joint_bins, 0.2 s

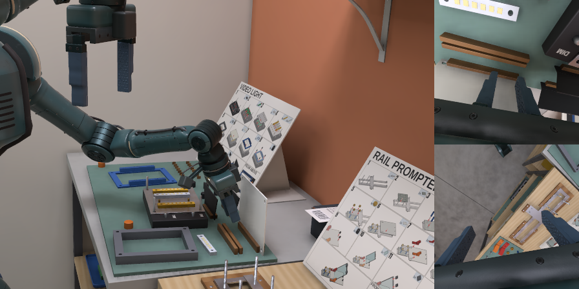R joints 143 59 -103 109 -53 112 -100, 333 -270 444, 0 0 -100, 43 90 0, 110. L joints 43 23 -41 84 27 -92 47, 580 199 62, 35 10 -93, -25 97 1, 30. Torso joints 436. Base. Camera 431 -1147 620, 8 96 -28, 100 -7 4

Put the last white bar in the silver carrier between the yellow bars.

128 128 128 128 128 128 128 255 135 129 121 128 140 120 98 64 128 128 128 128
